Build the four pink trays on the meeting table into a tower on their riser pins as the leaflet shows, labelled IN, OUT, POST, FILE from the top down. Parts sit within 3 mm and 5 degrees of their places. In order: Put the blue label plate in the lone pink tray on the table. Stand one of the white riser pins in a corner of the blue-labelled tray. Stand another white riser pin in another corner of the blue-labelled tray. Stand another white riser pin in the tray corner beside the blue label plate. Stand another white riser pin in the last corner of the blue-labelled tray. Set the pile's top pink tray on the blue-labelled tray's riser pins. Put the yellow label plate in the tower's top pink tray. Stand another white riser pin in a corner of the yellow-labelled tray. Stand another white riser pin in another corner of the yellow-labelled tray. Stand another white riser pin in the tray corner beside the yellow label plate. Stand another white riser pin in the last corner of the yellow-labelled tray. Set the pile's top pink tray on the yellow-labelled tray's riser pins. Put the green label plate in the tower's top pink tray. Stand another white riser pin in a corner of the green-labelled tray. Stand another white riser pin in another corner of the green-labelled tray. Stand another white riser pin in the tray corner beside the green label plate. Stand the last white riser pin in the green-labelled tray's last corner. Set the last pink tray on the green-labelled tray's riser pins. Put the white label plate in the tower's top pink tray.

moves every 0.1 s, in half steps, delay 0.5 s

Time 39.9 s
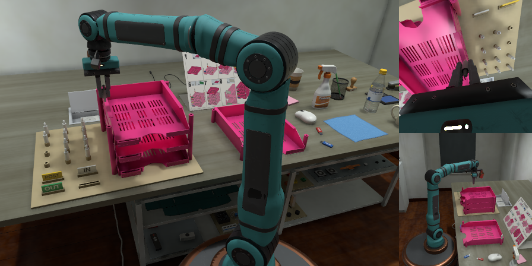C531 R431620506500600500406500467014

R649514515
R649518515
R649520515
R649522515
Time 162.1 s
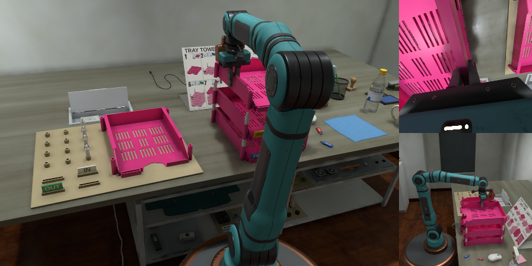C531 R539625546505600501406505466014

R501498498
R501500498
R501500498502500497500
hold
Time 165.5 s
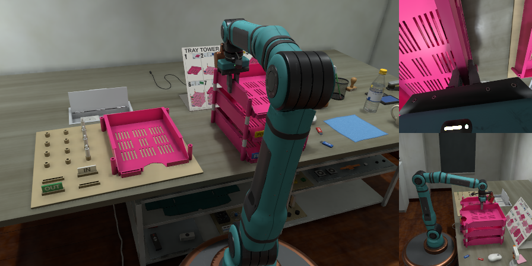C531 R539631546506600502406506466014

hold
R501498498500500500532
hold
hold
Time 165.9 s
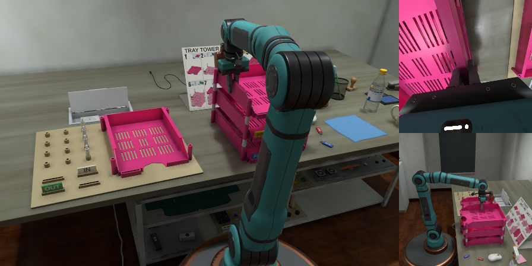C531 R539631546506600502406506466014

hold
R499492497
R499472497
R498446496500502500500
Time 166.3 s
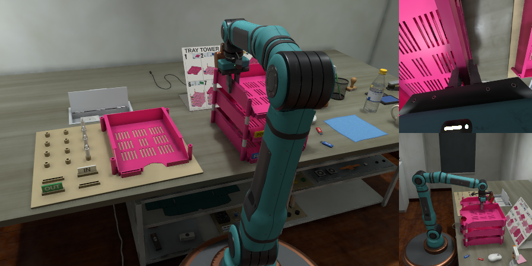C531 R539631546506600502406506466046

R489414491500504500500
R471404479500508500486
R439420458500518500500
R407454438499526502500
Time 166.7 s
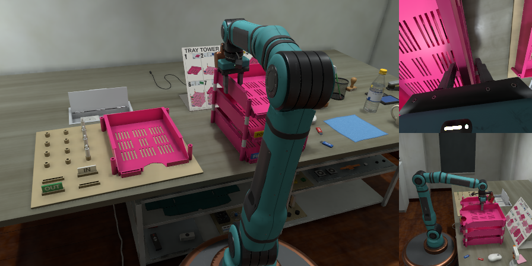C531 R539630546506600501406506466046

R388488423499534502500
R379510418501536503500
R376524415501536503500
R376532415501536503500
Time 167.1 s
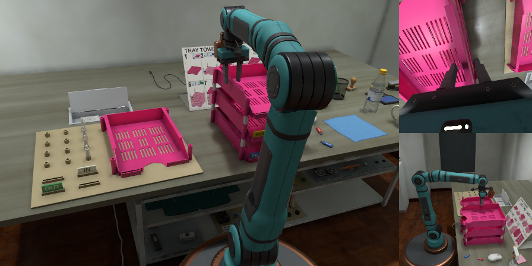C531 R535617543506600501405506470032

R377538418498536503500
R377540418498536503500
R378542419500536504500
R379542418501538503500
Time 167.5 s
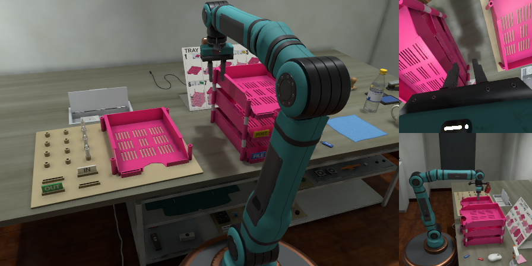C531 R517616531506600501401506488032

R379542418501538503500
R378542416501538503500
R378542416500536504500
R377542418500536504500
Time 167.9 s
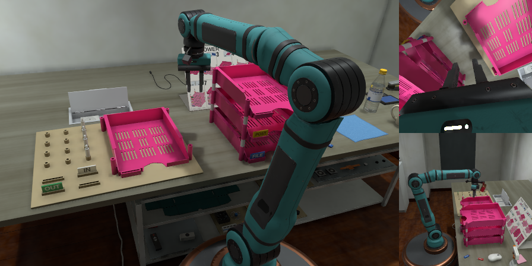C531 R497623518505600499400505508032

R378542419498536503500
R378544419499536502500
R378544419499536502500
R378544416501536503500
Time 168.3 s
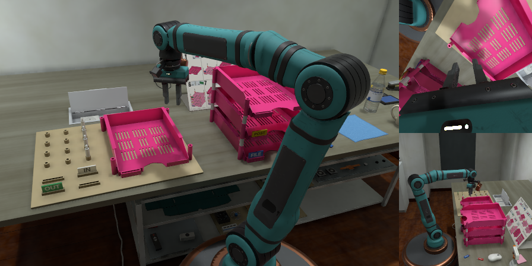C531 R478629506504600499404504528032

R377542418500536504500
R378542416500538504500
R378542419501538503500
R378542419501538503500
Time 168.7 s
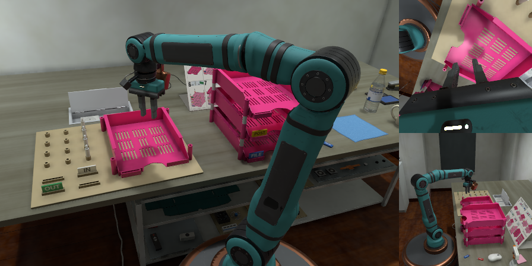C531 R459636493504600499412504547032

R378542419501536503500
R378544419501536503500
R380546420499536502500
R380548420499536502500
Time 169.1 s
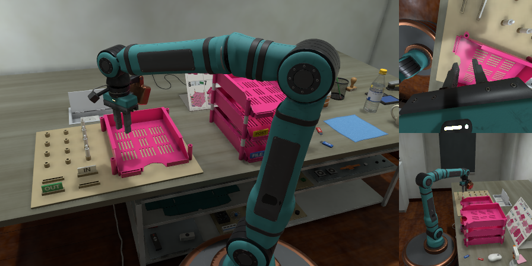C531 R437644478502600499425502566032

R382550421499536502500
R383554422501536503500
R390562427501536503500
R404566435501532503500
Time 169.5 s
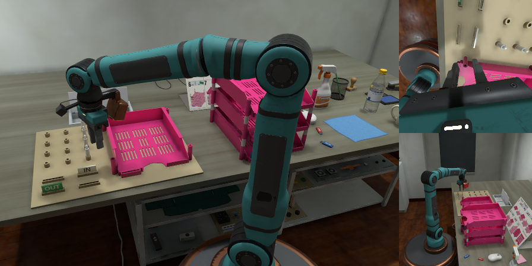C531 R420650467502600500437501578032

R430566453501524503500
R457556470499516502500
R480536487
hold
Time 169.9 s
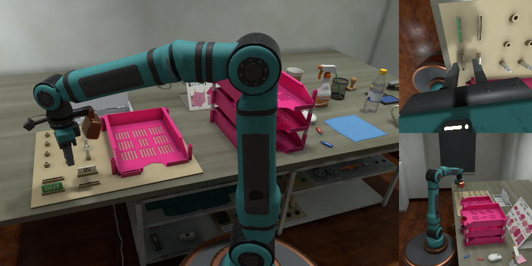C531 R400659453501600500456500590032

hold
hold
hold
R503498499
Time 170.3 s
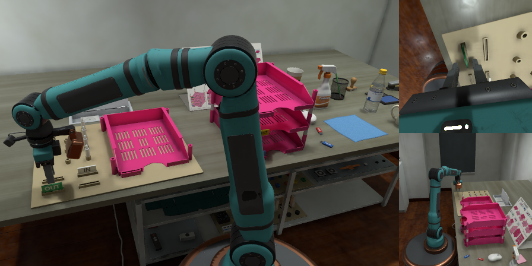C531 R392668449501600500464500593032

hold
R504498500
hold
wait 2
R503512499
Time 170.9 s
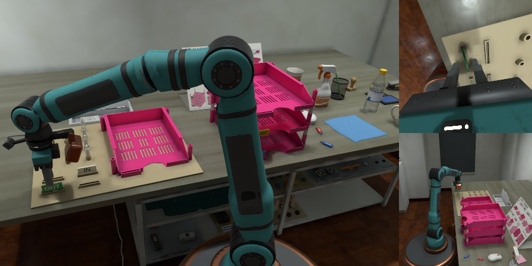C531 R392669448500600500464500593032

R503528499
R503538499
R503536499
R503522499
R503510499
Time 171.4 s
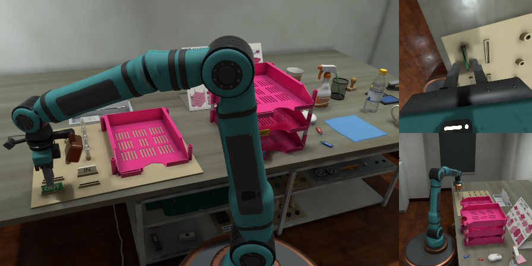C531 R392669449500600500464500593032

hold
R503498499502500501468
hold
hold
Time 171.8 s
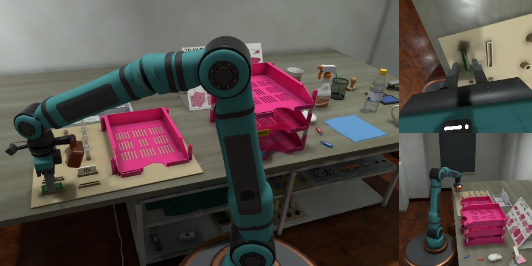C531 R392675449501600500464501593032

hold
R500498500
hold
hold
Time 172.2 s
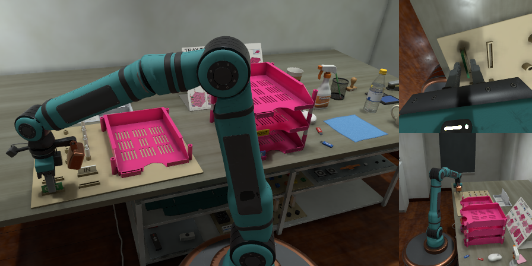C531 R392675449500600500464500593005

R503498499
R503494499
R503478499
R507456500
R529430507
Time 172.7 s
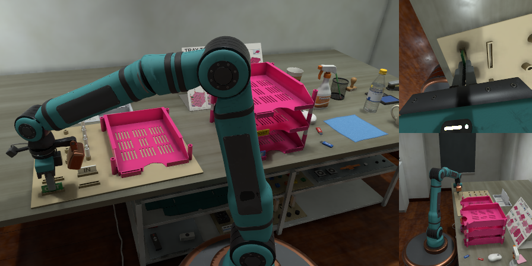C531 R392675449500600500464500593004

R554412516
R584408525
R605412532
R619422536
R628430537
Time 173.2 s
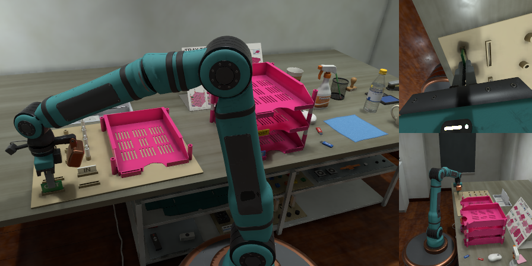C531 R393671449500600500464500593004

R632436540
R634442539
R635444542
R636448540
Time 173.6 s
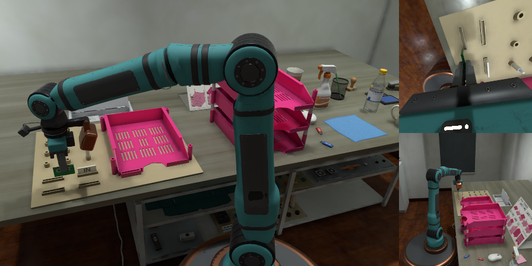C531 R408657454500600500464500593004

R636448540
R636450540
R638448541
R638448541
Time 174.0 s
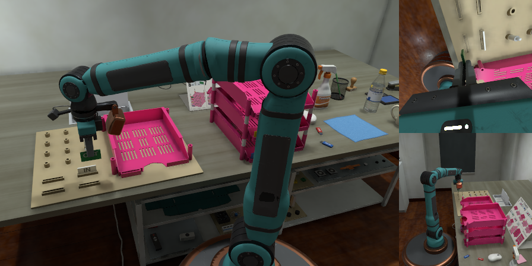C531 R428647460499600500464500593004

R638448541
R636450540
R636450540
R636448540
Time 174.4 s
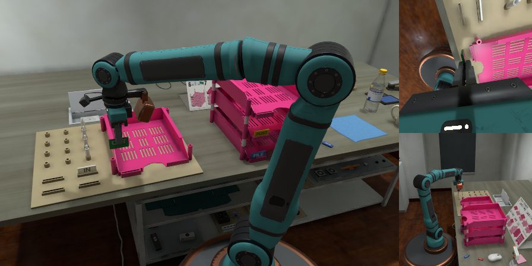C531 R452638468499600500464500593004

R636448540
R636450540
R635450542
R635452542
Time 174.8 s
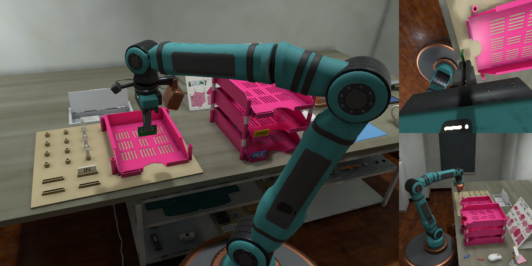C531 R471631474499600500464500593004

R633452541
R630456539
R625458538
R624460537
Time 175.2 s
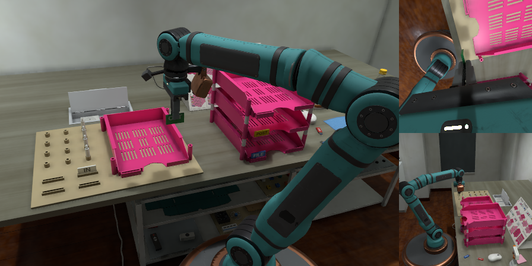C531 R492624481499600500464500593004

R621462538
R619464536
R617466537
R617470537
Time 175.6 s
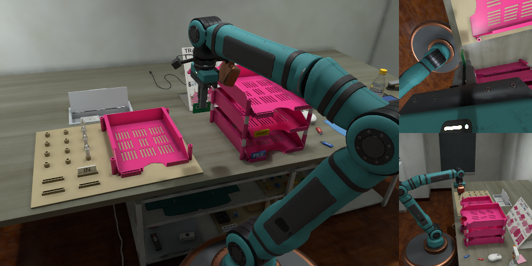C531 R513617487499600500464500593004

R618474538
R620486539
R624502540
R615530536
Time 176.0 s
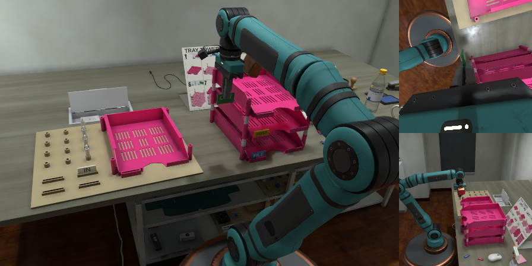C531 R532611493499600500464500593004

R599564531
R571584522499500497500
R542582513
R520562506
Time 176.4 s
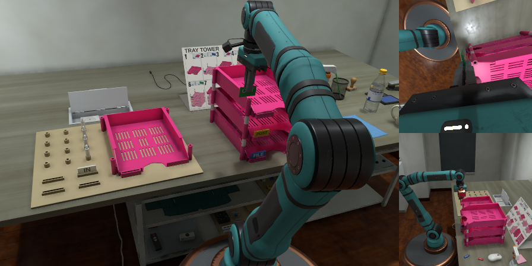C531 R550608499499600500464499593004

R509536501
hold
hold
hold
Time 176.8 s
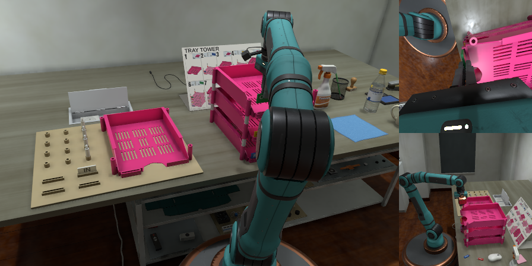C531 R563619503499600500464500593004

hold
hold
hold
R498500499
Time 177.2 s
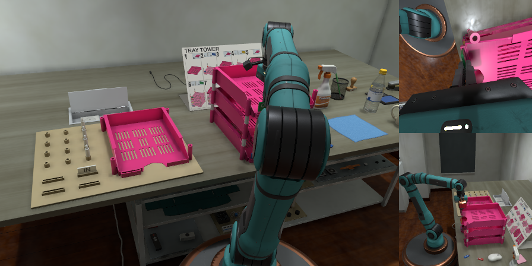C531 R564624504500600500464500593004

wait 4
R500502500
R502508501
R502514501
R503520499
R501522498
R501520498
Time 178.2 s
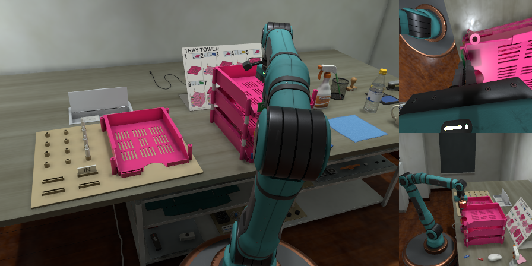C531 R564624503500600500464500593004

R501514498
hold
hold
hold
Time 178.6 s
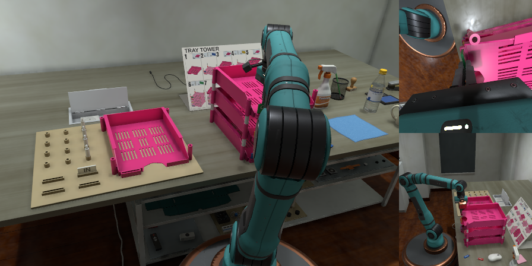C531 R564626504500600500464500593004

R500500500500500500522
hold
hold
R501500498
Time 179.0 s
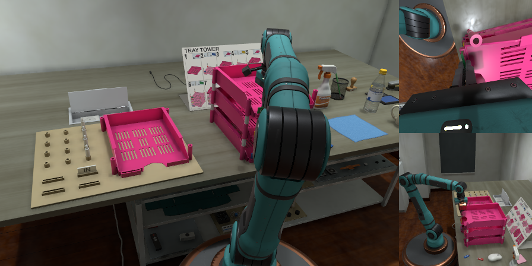C531 R564628504500600500464500593004

R501488498
R501466498
R488438500500494500516
R466414497500486500500
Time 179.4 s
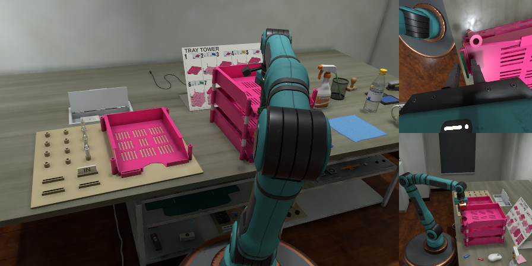C531 R564629504500600500464500593026

R434414495500476500500
R404436493500470500500
R386464493499466502500
R374492492499464502500
R372508491499464502500
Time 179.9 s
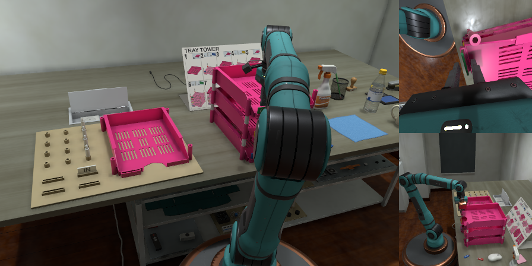C531 R563623504500600500463500593036

R368522491501462503500
R363530490501462503500
R359538490500462504500
R355542492499460502500
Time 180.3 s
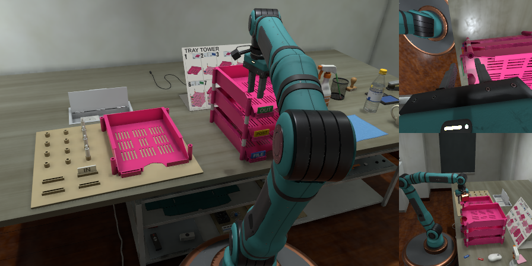C531 R548613503501600500449500586042

R355544492499460502500
R353546491499460502500
R353546491498460503500
R352546490498460503500
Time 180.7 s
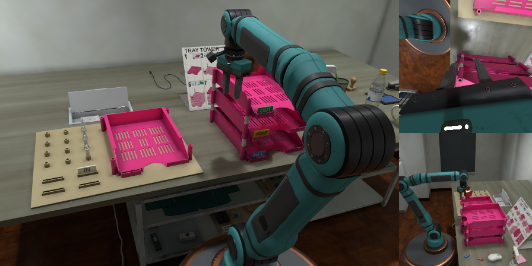C531 R527616502501600500432500574042

R352546490498458503500
R352546490501458503500
R353544491501458503500
R353544491501460503500
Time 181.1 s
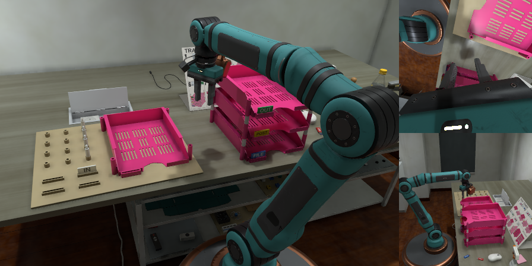C531 R504623500501600500418501557042

R354546489499460502500
R354546489499460502500
R354546489499460502500
R353546491499460502500
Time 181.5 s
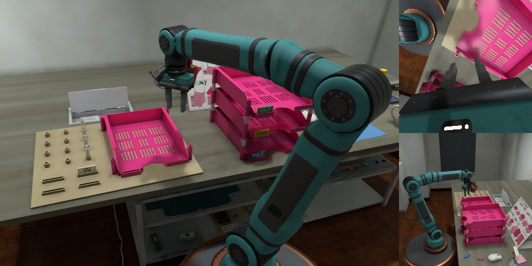C531 R478631499501600500406501534042

R353548491499460502500
R353550491499458502500
R356552491499458502500
R358556492501458503500
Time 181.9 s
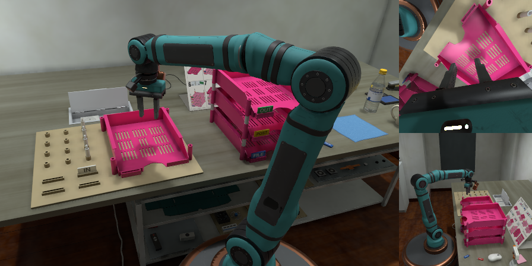C531 R458637498501600500401501516042

R365562492501460503500
R374568492501462503500
R403568495499470502500
R436562497499478502500
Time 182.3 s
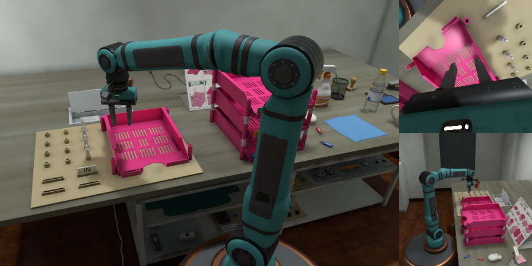C531 R434645496501600500400501493042

R468544498
hold
hold
R502502501
